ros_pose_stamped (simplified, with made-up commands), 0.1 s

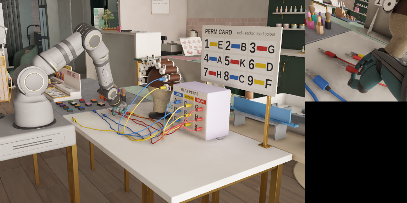R 522 245 12, -1 47 -88, 100 8 3, 2, tips 15 28 89, 16 48 90, 5 36 60. Base. Camera -203 -1170 486, 53 81 -25, 83 -55 0
pose: {position: {x: 0.5222, y: 0.2452, z: 0.0115}, orientation: {x: -0.655, y: -0.715, z: -0.174, w: 0.168}}
gripper: {position: 0.0020}
thumb: {thumb_x: 0.0147, thumb_y: 0.0277, thumb_z: 0.0895}
index: {index_x: 0.0157, index_y: 0.0484, index_z: 0.0904}
middle: {middle_x: 0.0051, middle_y: 0.0362, middle_z: 0.0602}
base: {forward: 0.0000, left: 0.0000, turn_left: 0.000}

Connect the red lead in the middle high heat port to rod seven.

pose: {position: {x: 0.5244, y: 0.2402, z: 0.0520}, orientation: {x: -0.712, y: -0.659, z: -0.187, w: 0.153}}
gripper: {position: 0.0000}
thumb: {thumb_x: 0.0157, thumb_y: 0.0367, thumb_z: 0.0865}
index: {index_x: 0.0167, index_y: 0.0404, index_z: 0.0874}
middle: {middle_x: 0.0051, middle_y: 0.0362, middle_z: 0.0572}
base: {forward: 0.0001, left: 0.0000, turn_left: 0.000}
